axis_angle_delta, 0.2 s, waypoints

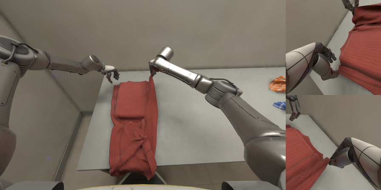R 798 -73 931, 0 0 -100, 93 36 0, 0, tips 17 42 136, 19 55 135, 6 46 133, -11 51 131. L 777 225 890, 0 -1 -100, -81 58 -1, 37, tips 14 -24 134, 25 -77 136, 6 -77 136, -11 -78 132. Base. Head 0 49. Camera 136 1 1445, 66 0 -75, 0 -100 0

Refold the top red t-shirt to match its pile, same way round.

right position: 0.0 1.6 -0.4; rotation: -0.02 0.01 1.00 3.5; thumb: 0.4 3.1 -1.3; index: 0.3 -1.6 -0.7; middle: 0.0 -0.2 -0.1; ring: 0.0 0.0 0.0
left position: 0.1 0.5 -0.9; rotation: 0.04 0.01 1.00 7.0; gripper: 3.7; thumb: 0.0 0.0 0.0; index: 0.0 0.0 0.0; middle: 0.0 0.0 0.0; ring: 0.0 0.0 0.0
base: 0.0 0.0 0.0
head: 0.1 0.0
